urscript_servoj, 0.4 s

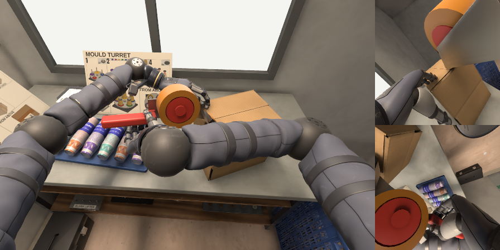R joints 75 5 -79 123 30 -92 -91, 450 134 1071, 91 41 -2, -12 21 -97, 18, tips 16 27 125, 21 59 125, 4 61 125, -13 62 120, -27 60 109. L joints 72 24 -66 60 130 -72 -71, 594 21 990, -11 -46 -88, 7 88 -47, 96, tips 15 11 124, 21 -104 125, 4 -106 125, -13 -105 122, -28 -102 103. Torso joints 678. Base. Head 4 46. Camera 128 6 1392, 70 4 -72, 6 -100 0
servoj([1.3063, 0.0842, -1.3752, 2.1389, 0.5282, -1.6134, -1.5890]) # right
rq_move(208) # right
set_thumb([0.016, 0.027, 0.125]) # right
set_index([0.021, 0.059, 0.125]) # right
set_middle([0.004, 0.061, 0.125]) # right
set_ring([-0.013, 0.062, 0.120]) # right
set_little([-0.027, 0.060, 0.109]) # right
servoj([1.2571, 0.4246, -1.1586, 1.0422, 2.2627, -1.2577, -1.2441]) # left
rq_move(0) # left
set_thumb([0.015, 0.011, 0.124]) # left
set_index([0.021, -0.104, 0.125]) # left
set_middle([0.004, -0.106, 0.125]) # left
set_ring([-0.013, -0.105, 0.122]) # left
set_little([-0.028, -0.102, 0.103]) # left
set_torso([0.678])
set_base([0.000, 0.000, 0.0000])
set_head([0.0617, 0.7999])

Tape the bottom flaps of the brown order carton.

servoj([1.3166, -0.0191, -1.5642, 2.0392, 0.4438, -1.7009, -1.6551]) # right
rq_move(249) # right
set_thumb([0.023, 0.061, 0.111]) # right
set_index([0.021, 0.053, 0.123]) # right
set_middle([0.004, 0.054, 0.122]) # right
set_ring([-0.012, 0.058, 0.119]) # right
set_little([-0.025, 0.054, 0.107]) # right
servoj([1.2628, 0.4156, -1.1804, 1.0289, 2.2398, -1.2591, -1.2286]) # left
rq_move(28) # left
set_thumb([0.015, 0.010, 0.124]) # left
set_index([0.022, -0.103, 0.125]) # left
set_middle([0.004, -0.087, 0.127]) # left
set_ring([-0.013, -0.105, 0.121]) # left
set_little([-0.028, -0.103, 0.103]) # left
set_torso([0.677])
set_base([0.000, 0.000, 0.0002])
